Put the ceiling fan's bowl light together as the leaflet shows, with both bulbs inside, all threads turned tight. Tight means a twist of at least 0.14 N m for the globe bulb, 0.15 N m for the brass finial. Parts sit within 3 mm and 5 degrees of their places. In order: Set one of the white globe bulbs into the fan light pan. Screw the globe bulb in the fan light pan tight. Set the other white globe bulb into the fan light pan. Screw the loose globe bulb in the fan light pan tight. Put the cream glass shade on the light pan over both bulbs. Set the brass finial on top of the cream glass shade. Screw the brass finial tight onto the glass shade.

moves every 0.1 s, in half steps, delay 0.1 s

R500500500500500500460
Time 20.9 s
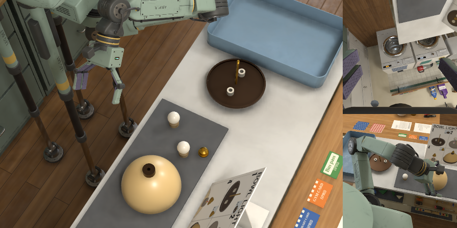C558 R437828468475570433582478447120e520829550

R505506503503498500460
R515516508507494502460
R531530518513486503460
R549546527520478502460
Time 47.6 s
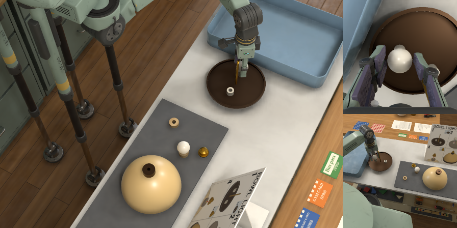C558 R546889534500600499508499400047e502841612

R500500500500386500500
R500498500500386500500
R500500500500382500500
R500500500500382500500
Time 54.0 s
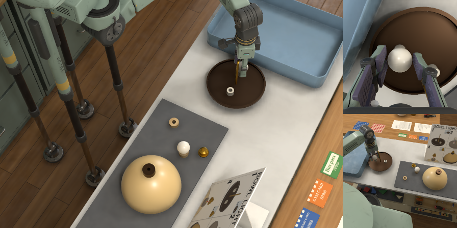C558 R546889534500600500508500400047e502841612

R500500500500388500500
R500500500500386500500
R500500500500382500500
R500500500500384500500
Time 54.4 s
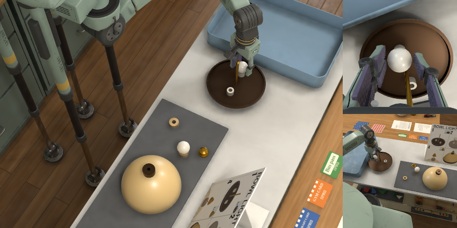C558 R546889534500600500574500432047e501837612

R500500500500384500500
R500498500499396498484
R500500500499442498500
R500500500500500500500
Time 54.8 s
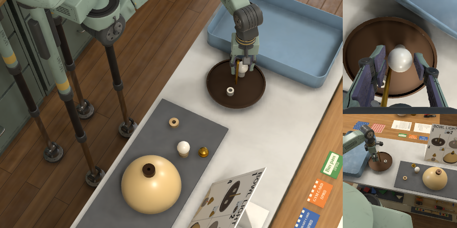C558 R546889534500600500600500507046e500832612

R500500500500540500500
R500500500500554500500
R500500500500560500500
R500500500500556500491
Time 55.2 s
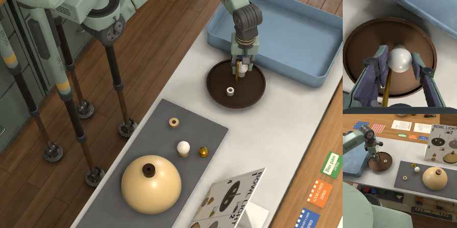C558 R546889534501600500600499491037e500833612

R500500500500542500500
R500500500500528500500
R500500500500520500500
R500500500500520500500
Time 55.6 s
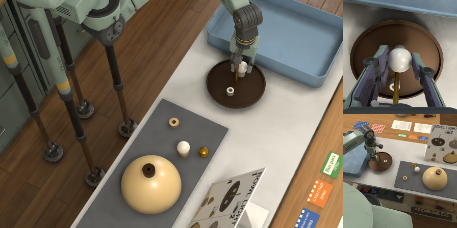C558 R546889534501600500592499461037e500835612

R500500500500518500500
R500500500500522500500
R500500500500534500500
R500500500500548500500
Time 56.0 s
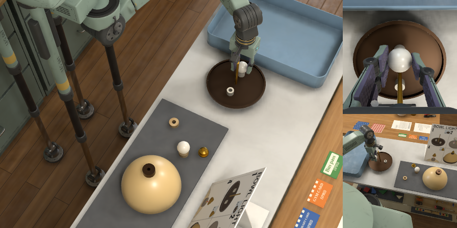C558 R546889534501600500585499448037e501836612

R500500500500556500500
R500500500500558500500
R500500500500558500500
R500500500500558500500
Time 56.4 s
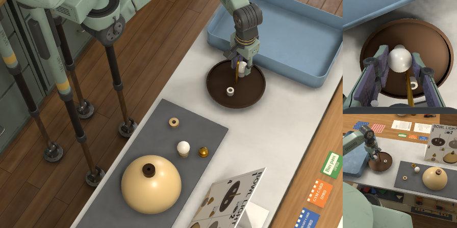C558 R546889534500600500560499420037e501838612

R500500500500558500500
R500500500500558500500
R500500500502556499500
R500500500502554499500
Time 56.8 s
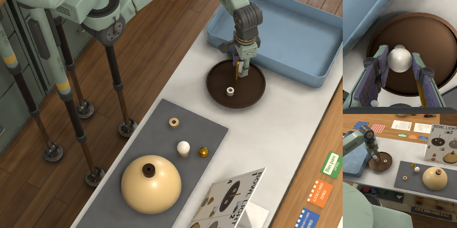C558 R546889534500600499522499402037e502840612

R500500500500534500500
hold
R500500500500500500500
hold
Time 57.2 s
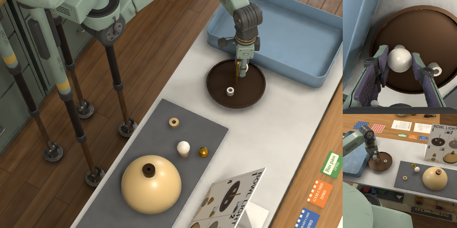C558 R546889534500600499498499400037e502841612

hold
hold
hold
R500500500500500500510
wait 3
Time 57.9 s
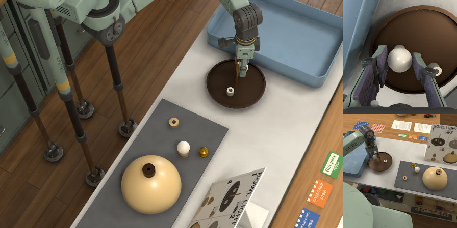C558 R546889534500600499497499400045e502841612

hold
R500500500500478500500
R500500500500446500500
R500500500500424500500
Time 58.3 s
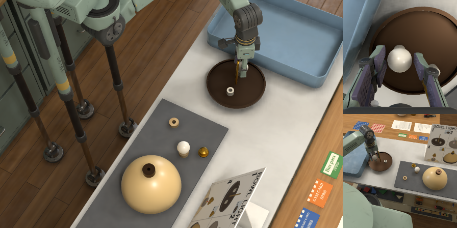C558 R546889534501600499508499400047e502841612

R500500500498420501500
R500500500498440501500
R500500500500468500500
R500500500
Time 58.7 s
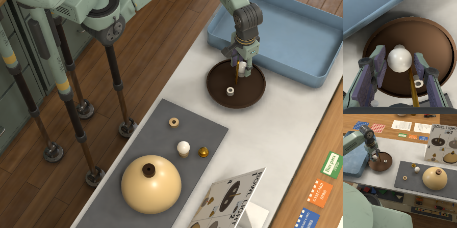C558 R546889534500600499554499416047e501838612

hold
R500500500500500500483
hold
hold
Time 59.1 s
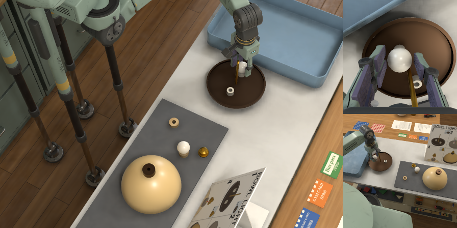C558 R546889534500600499555499416046e501838612

hold
hold
hold
hold
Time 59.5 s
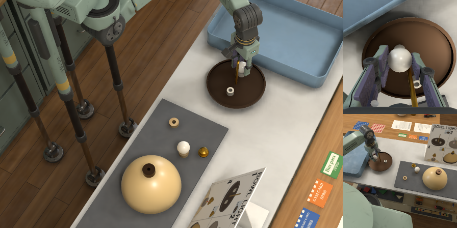C558 R546889534500600499555499416037e501838612

R500500500500506500490
R500502500500516500500
R500502500500524500500
R500502500500524500500
R500502500500518500500
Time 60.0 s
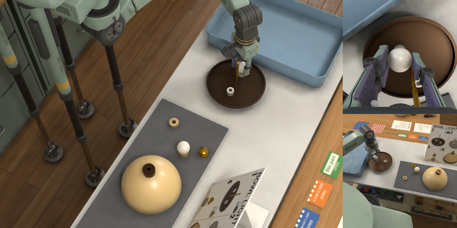C558 R546889534500600499547499412037e501839612

R500502500500510500500
hold
hold
R500502500500502500511
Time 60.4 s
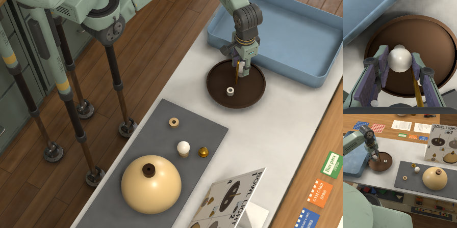C558 R546889534500600499540499408037e501839612

hold
hold
hold
R500496500500500500508
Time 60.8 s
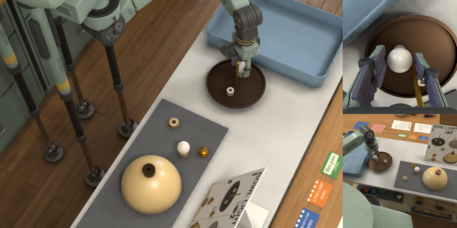C558 R546890534500600499540499408048e501839612

R500484500
R500468500
R496446495499496498500
R488432486496490495506
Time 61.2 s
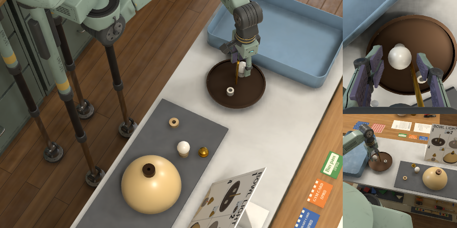C558 R546886534500600499540499408056e501838612

R471438465494474490500
R454458445489460483500
R446480436485452482500
R445494434482450481500
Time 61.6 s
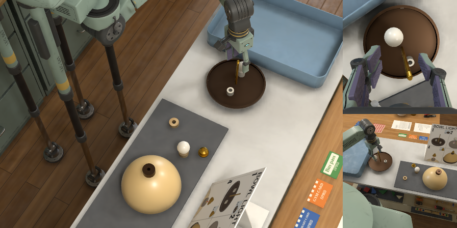C558 R540874527508600495554492416062e500830611

R445500431480450483500
R441502427477450485500
R439502423474446491500
R435502422473444499500
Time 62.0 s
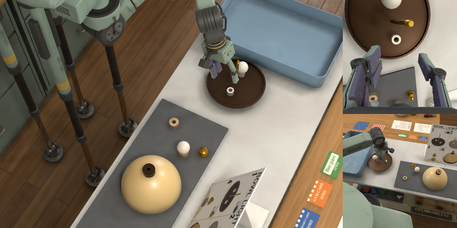C558 R530873515522597489576476439062e499824609

R433502420474444509500e537498448
R431502420473446515500e547514437
R429502418474446519500e543504430
R432500419475444521500e542504423
